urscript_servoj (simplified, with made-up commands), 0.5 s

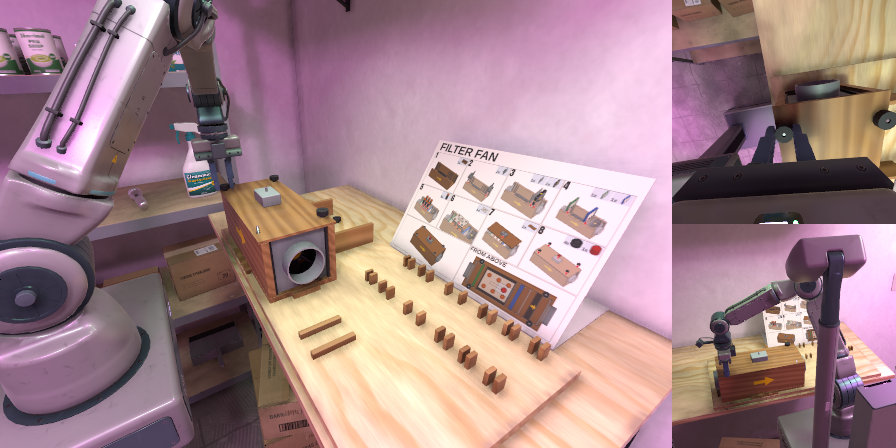R joints -5 33 62 104 -33 63 -6, 364 368 174, 0 0 -100, 100 -10 0, 24. Torso joints 591. Base. Camera 210 -458 416, 46 78 -42, 85 -53 -4
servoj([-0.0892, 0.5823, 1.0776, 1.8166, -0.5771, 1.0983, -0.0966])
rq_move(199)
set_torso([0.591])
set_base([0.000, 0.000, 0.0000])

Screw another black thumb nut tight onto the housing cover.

servoj([-0.2512, 0.4724, 0.8209, 1.8171, -0.4022, 1.0285, 0.7926])
rq_move(255)
set_base([0.000, 0.000, 0.0001])
